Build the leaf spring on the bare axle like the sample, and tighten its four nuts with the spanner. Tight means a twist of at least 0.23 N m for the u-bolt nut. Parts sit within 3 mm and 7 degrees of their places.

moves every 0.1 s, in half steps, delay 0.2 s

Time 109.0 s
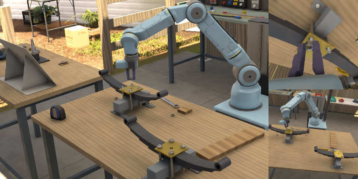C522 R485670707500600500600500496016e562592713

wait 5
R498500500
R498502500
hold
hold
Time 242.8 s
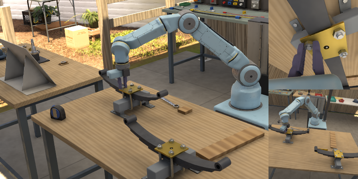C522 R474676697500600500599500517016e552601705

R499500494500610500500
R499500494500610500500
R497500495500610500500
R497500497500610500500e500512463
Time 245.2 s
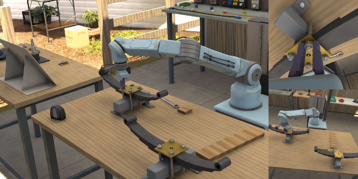C522 R472675699501600500509500600016e547628667

R505504497500560500500
R503504497500532500500
hold
hold
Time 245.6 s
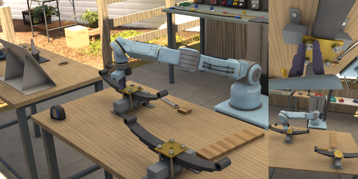C522 R473675699500600500553500585016e546634663

R501504498500498500510
R501504498500498500509
hold
R500504498
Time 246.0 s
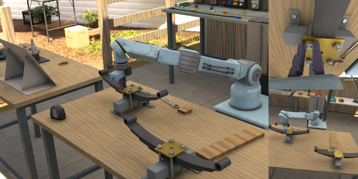C522 R473676699500600500554500584026e546635663

hold
R500504502500478500500
R499504506500452498500
R496502507500426498500
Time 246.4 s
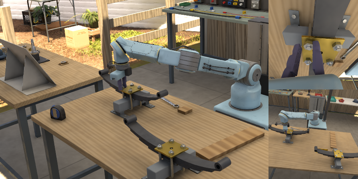C522 R473676699500600501549500587025e546634663

R491500504498402500500
R490500500498392500500
R489500498500390500500
R489498496500390500500
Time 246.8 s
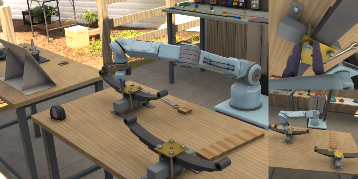C522 R472676700500600500484500599025e547626669

R490498494500390500500e500474527
R492498492500392500500
R493500489500392500500
R496500491500392500500
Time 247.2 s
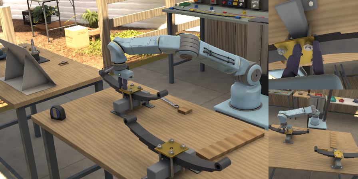C522 R470676699500600500422500563025e548620675

R499500488500392500500
R501500487500392500500
R504498491500390500500
R504498493500390500500
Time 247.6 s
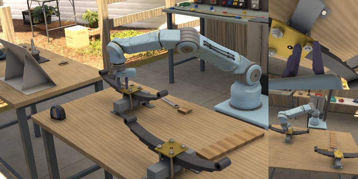C522 R469676696500600500403500476025e549614681

R506500492500390500500
R509500494502390500500
R511500495502390500500e509480521
R512500497500390500500e509480521
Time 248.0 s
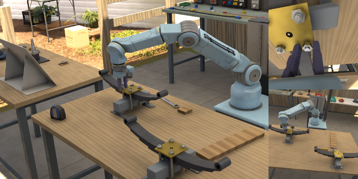C522 R471676695500600500453500412025e550609687

R510498500500390500500
R511500502500390500500
R511500504500388500500
R510500506500388500500
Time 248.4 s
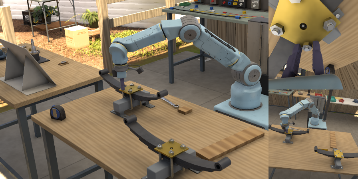C522 R473676694500600500532500405025e552604693

R508498508500390500500
R506500509500392500500
R505500511500392500500
R501500512500392500500
